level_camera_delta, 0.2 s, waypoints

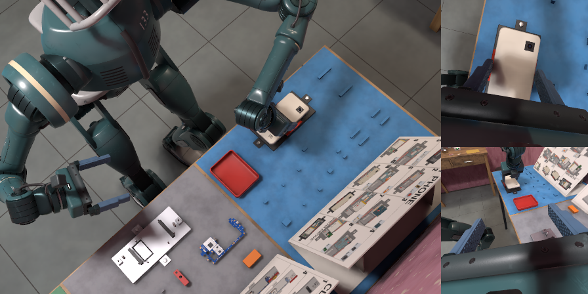R -308 1199 408, 85 32 41, 48 -18 -86, 110. L 94 1353 630, 40 83 38, 69 0 -72, 73. Base. Camera 1400, -5 93 37, 100 5 0

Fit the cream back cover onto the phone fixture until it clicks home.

R500500500 L503502504499500500491
